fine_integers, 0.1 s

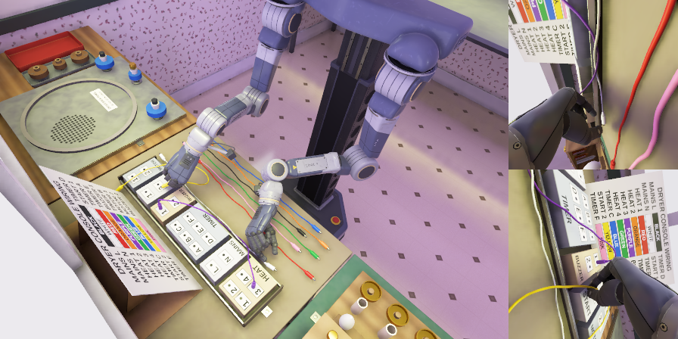R 590 -143 62, 25 -43 -87, 87 50 0, 0, tips 13 42 124, 17 51 126, 7 45 63, -10 43 56, -22 42 51. L 527 215 32, 17 80 -57, -98 19 -3, 11, tips 15 -29 125, 15 -65 126, 7 -44 75, -10 -40 66, -21 -39 59. Base. Camera 883 437 920, -47 -41 -78, -71 70 7
58995,-14277,6237,13379,23093,-3563,0,1297,4233,12439,1705,5111,12555,652,4495,6253,-971,4303,5567,-2199,4204,5079,52709,21516,3197,-14716,17452,7273,1070,1456,-2859,12464,1487,-6477,12595,656,-4380,7463,-958,-4025,6567,-2129,-3942,5916,0,0,0

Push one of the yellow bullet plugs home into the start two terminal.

58964,-14253,6047,13366,23073,-3572,0,1597,4833,12139,1805,4511,12255,652,4395,6553,-971,4203,5767,-2199,4104,5179,52710,21533,3196,-14714,17451,7276,1098,1433,-2832,12443,1451,-6457,12590,651,-4382,7474,-962,-4040,6571,-2067,-3960,5940,1,8,-1
